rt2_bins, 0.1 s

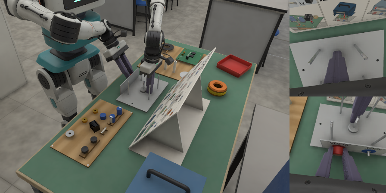R 404 29 26, 57 10 -82, 17 -99 -1, 24. L 532 11 15, 0 0 -100, 17 -99 0, 0. Base. Camera 988 -679 686, -43 62 -65, 79 61 5

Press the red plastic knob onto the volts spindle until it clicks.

0 128 128 128 128 128 128 175 128 128 128 128 128 128 255 128 128 128
